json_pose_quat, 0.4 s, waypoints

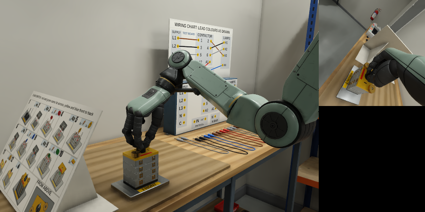R 528 287 153, 10 9 -99, -26 96 6, 10, tips 19 44 148, 31 71 150, 8 75 150, -13 52 67. Base. Camera -158 516 399, 91 -37 -19, -37 -93 2
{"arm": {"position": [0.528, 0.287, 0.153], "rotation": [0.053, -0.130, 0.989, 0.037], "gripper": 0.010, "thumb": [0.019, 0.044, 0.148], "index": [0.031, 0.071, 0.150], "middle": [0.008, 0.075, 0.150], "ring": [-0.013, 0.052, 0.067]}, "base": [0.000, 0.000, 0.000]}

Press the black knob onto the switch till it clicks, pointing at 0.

{"arm": {"position": [0.527, 0.287, 0.153], "rotation": [0.054, -0.131, 0.989, 0.038], "gripper": 0.014, "thumb": [0.018, 0.041, 0.148], "index": [0.032, 0.073, 0.150], "middle": [0.008, 0.077, 0.150]}}
